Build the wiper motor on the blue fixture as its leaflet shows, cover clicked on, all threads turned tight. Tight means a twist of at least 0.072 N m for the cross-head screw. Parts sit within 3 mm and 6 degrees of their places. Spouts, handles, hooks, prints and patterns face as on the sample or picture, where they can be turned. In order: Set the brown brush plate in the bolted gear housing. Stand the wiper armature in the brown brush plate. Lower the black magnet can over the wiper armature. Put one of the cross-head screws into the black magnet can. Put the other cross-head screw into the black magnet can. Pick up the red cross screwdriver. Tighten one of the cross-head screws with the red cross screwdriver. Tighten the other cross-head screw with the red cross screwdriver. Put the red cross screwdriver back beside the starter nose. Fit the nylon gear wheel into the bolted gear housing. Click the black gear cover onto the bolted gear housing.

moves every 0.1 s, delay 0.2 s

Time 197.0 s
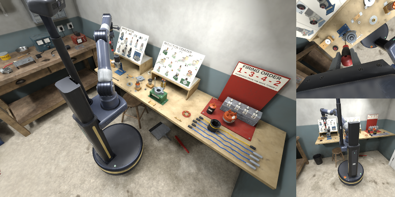C546 R410649580499600497527497404031e419598498

R501501499500555499500
R501501499500555499500
R501501499500554499500
R501501498500548499500
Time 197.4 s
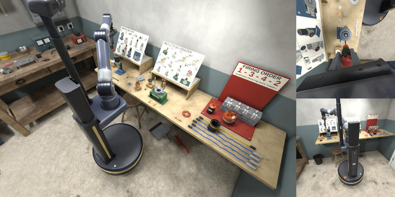C546 R410649580498600498448497415031e420597498

R501501498500539500500
R501501499500524500500
hold
hold
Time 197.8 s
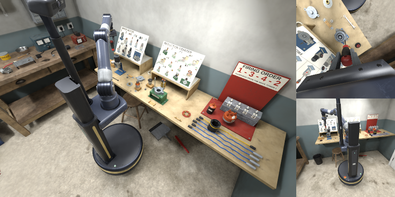C546 R410649580498600499407497464031e420597497

hold
R501499498
R501497498500498500500
R501496499500484499500
R500497499500468499500
